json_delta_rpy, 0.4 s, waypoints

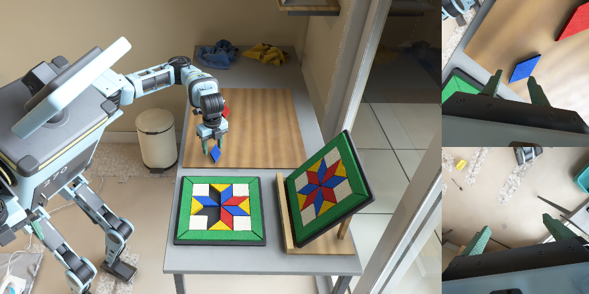R 332 -317 251, 0 0 -100, 20 98 0, 110. L 430 400 58, 0 -1 -100, 48 88 -1, 54. Base. Camera 977 -474 988, -38 64 -67, 86 51 0

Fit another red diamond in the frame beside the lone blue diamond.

{"left": {"position": {"x": -64.2, "y": 134.3, "z": -4.8}, "rotation": {"roll": 0.5, "pitch": 0.3, "yaw": -8.7}}, "base": {"forward": 0.1, "left": 0.2, "turn_left": 0.0}}
